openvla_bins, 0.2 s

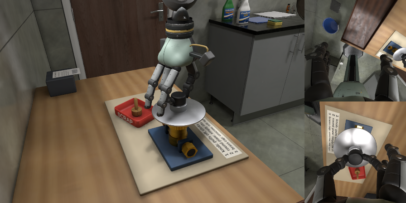R 65 -14 545, 5 87 49, -78 34 -53, 30, tips 0 -25 143, 23 79 144, 0 23 145, -23 79 144. L 241 -27 95, 5 87 49, -69 -33 65, 126, tips 0 76 145, 23 -74 147, 0 -74 147, -23 -74 147. Camera 428, -5 -87 -50

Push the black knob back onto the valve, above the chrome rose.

129 131 130 128 128 128 30 128 128 128 128 128 128 128 128 128 128 128 128 128 128 128 128 128 128 255 128 128 128 128 128 128 128 128 128 128 128 128
